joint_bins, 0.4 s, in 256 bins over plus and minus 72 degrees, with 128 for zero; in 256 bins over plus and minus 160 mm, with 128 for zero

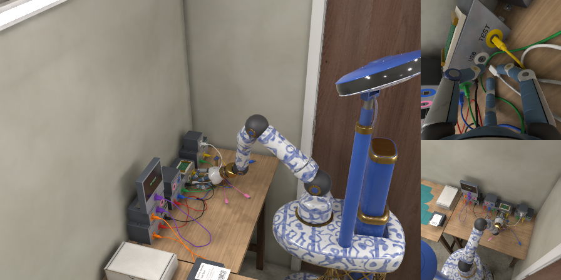R joints 11 46 -17 120 153 52 18, 622 -193 861, 87 -10 -48, -48 1 -88, 24, tips 0 -20 147, 16 11 147, -18 9 147. Torso joints 507. Base. Camera 140 1453 2189, 20 -82 -54, -98 -21 -4

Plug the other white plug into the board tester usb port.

136 121 135 116 90 99 153 47 128 128 128 128 129 128 128 128 128 128 128 128 128
